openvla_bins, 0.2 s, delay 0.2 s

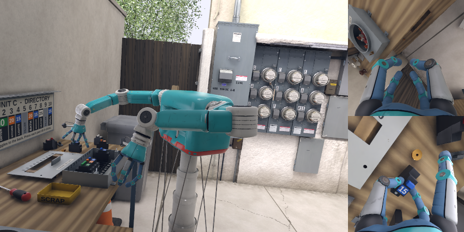R -621 166 1423, -31 93 20, 13 -16 98, 17, tips 0 -14 122, 84 0 118, 0 16 122, -85 0 117. L -165 205 719, -40 91 -12, -2 13 99, 27, tips 0 21 123, 21 0 123, 0 -20 123, -21 0 123. Base. Camera 521, 9 -98 -17

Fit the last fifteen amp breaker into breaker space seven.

138 111 117 123 125 133 5 128 128 128 126 128 129 128 128 128 130 128 129 128 128 128 128 128 128 57 128 128 128 128 128 128 128 128 128 128 128 128 128 128 128
